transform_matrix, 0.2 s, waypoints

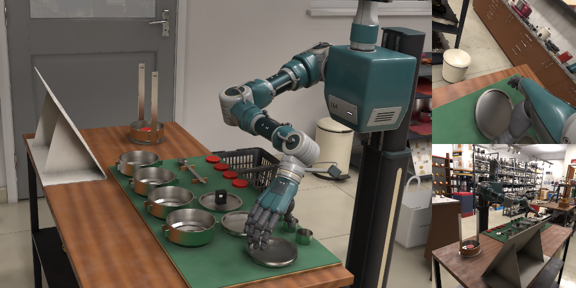R 458 282 64, 3 2 -100, 86 50 4, 96, tips 15 -26 115, 21 120 115, 4 121 116, -13 122 112, -28 118 91. Base. Camera 1129 1317 737, -41 -85 -34, -91 41 5
matrix: -0.503 0.864 0.032 0.458 0.864 0.503 0.019 0.282 0.000 0.037 -0.999 0.064; gripper: 0.096; thumb: 0.015 -0.026 0.115; index: 0.021 0.120 0.115; middle: 0.004 0.121 0.116; ring: -0.013 0.122 0.112; little: -0.028 0.118 0.091
base: 0.000 0.000 0.000

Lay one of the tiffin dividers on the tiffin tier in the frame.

matrix: -0.503 0.864 0.032 0.459 0.864 0.503 0.018 0.283 -0.001 0.037 -0.999 0.056; thumb: 0.015 -0.027 0.114
